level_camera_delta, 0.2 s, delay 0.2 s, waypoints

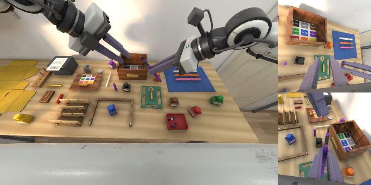R 58 272 300, -64 71 30, 42 0 91, 12. L -63 230 327, 55 77 31, 79 -60 8, 29. Base. Head 0 56. Camera 454, 0 83 56, 100 0 0

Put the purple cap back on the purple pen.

R500500500499501500488 L451563498459446533500 B500500500 E499500
